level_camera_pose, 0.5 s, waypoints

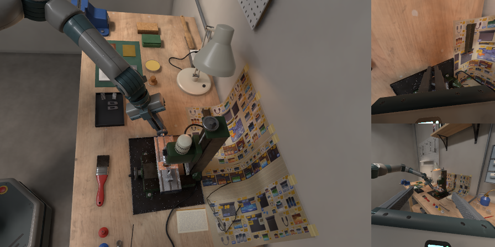R -269 479 -281, 43 7 90, 88 18 -44, 128. L 58 779 441, 49 86 -13, 87 -47 16, 10. Camera 1698, 17 84 52, 98 -19 0
R433620180543507590588518456128 L514695360549586487587453516010

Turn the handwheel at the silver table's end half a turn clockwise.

L512690361549586487587453516048
